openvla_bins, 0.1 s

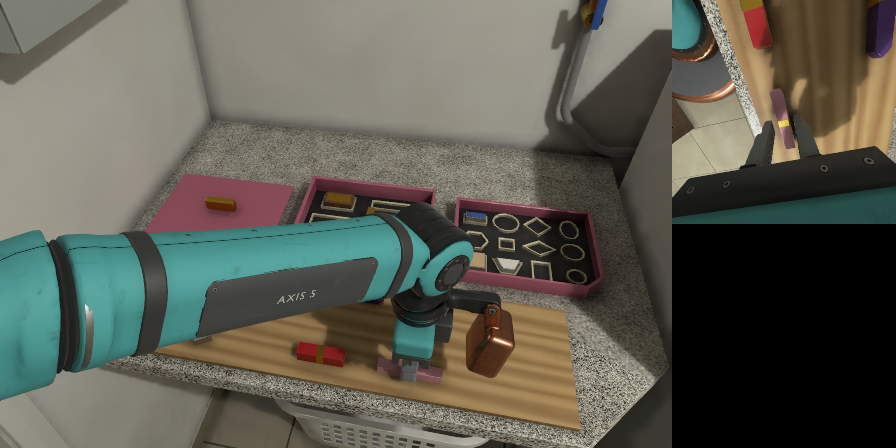R 104 193 733, 2 74 68, 21 -66 72, 28. Camera 678, -2 -74 -68

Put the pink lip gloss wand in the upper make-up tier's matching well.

128 129 129 128 128 128 65
